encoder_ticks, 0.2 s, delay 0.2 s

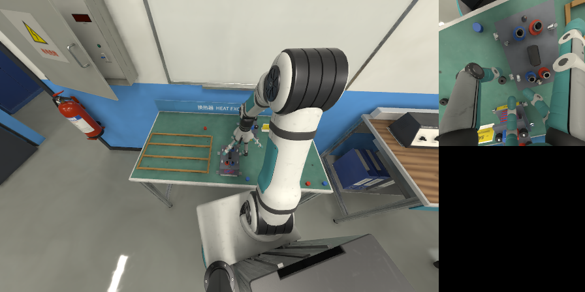R joints 14 17 127 2 40 -13, 446 -87 133, -6 4 -100, 100 -3 -6, 50, tips 0 -40 147, 111 -36 131, 18 24 147, -17 23 147, -110 -36 131. Torso joints 692. Base. Camera 11 166 828, 56 -16 -82, -27 -96 0
2203,2240,3489,2071,2506,1899,50,0,-40,147,111,-36,131,18,24,147,-17,23,147,-110,-36,131,692,0,0,2048

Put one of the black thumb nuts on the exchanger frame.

2248,2258,3463,2107,2524,2057,33,0,-30,146,112,-36,130,14,19,146,-14,19,146,-113,-36,129,692,0,0,2048
